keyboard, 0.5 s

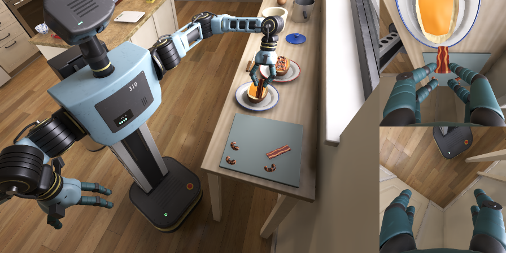R -344 519 170, 0 100 0, 94 0 35, 112, tips 19 -66 131, 19 66 131, -19 66 131, -19 -66 131. L 230 621 703, -13 93 -35, 94 0 -35, 20, tips 19 18 131, 19 -18 131, -19 -17 131, -19 18 131. Base. Camera 788, -10 78 62, 99 12 0

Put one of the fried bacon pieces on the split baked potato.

L> d5 f16 w18 x1
